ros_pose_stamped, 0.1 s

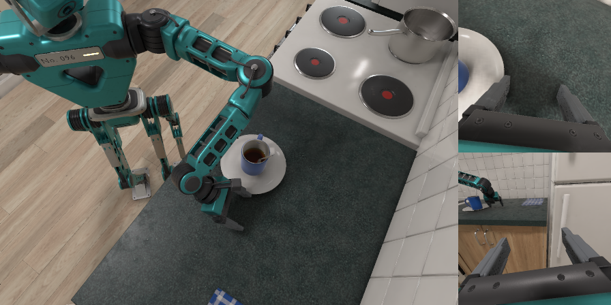R 411 -323 104, 59 80 -12, 81 -58 13, 94. L 520 359 25, 31 59 -74, 89 -46 0, 86. Camera 691 279 775, -42 10 -90, 21 98 1
right_pose: {position: {x: 0.4114, y: -0.3229, z: 0.1035}, orientation: {x: -0.645, y: -0.380, z: -0.610, w: 0.258}}
right_gripper: {position: 0.0940}
left_pose: {position: {x: 0.5199, y: 0.3592, z: 0.0246}, orientation: {x: -0.797, y: -0.485, z: -0.307, w: 0.186}}
left_gripper: {position: 0.0858}

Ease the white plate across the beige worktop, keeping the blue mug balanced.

right_pose: {position: {x: 0.4114, y: -0.3228, z: 0.1036}, orientation: {x: -0.645, y: -0.380, z: -0.610, w: 0.258}}
left_pose: {position: {x: 0.5086, y: 0.3659, z: 0.0245}, orientation: {x: -0.797, y: -0.485, z: -0.307, w: 0.186}}
left_gripper: {position: 0.0863}
